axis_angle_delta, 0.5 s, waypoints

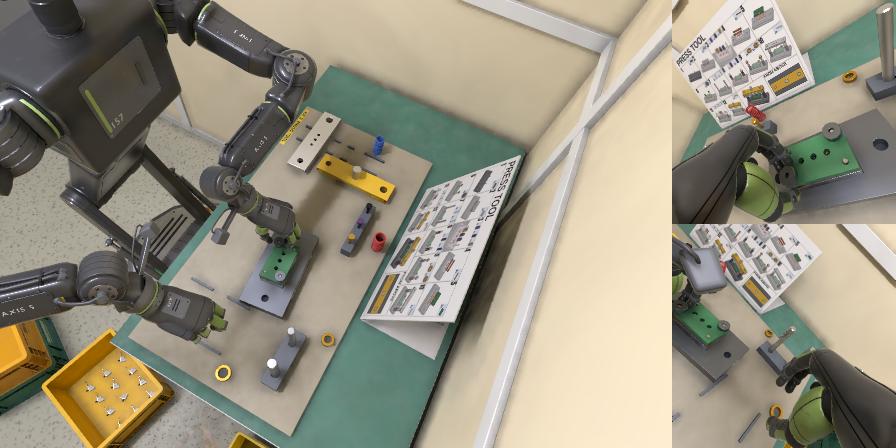R 441 -286 166, -1 0 -100, 97 25 -1, 37, tips 15 20 125, 24 73 126, 6 72 125, -10 40 66, -21 39 60. L 461 -43 86, 0 0 -100, -94 -34 0, 25, tips 15 -25 124, 23 -66 125, 7 -65 126, -10 -41 66, -21 -39 60. Base. Camera 719 -380 972, -16 44 -88, 89 46 7

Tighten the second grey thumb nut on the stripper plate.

right position: 0.0 0.0 0.0; rotation: -0.95 -0.31 0.07 0.1; thumb: 0.0 -0.1 0.0; index: 0.0 0.1 0.0; middle: 0.0 0.0 0.0; ring: 0.0 0.0 0.0; little: 0.0 0.0 0.0
left position: 0.0 0.0 0.0; gripper: 0.4; thumb: 0.1 -1.2 -0.2; index: 0.0 0.7 -0.1; middle: 0.0 0.9 -0.2; ring: 0.0 0.0 -0.2; little: 0.1 0.0 -0.2
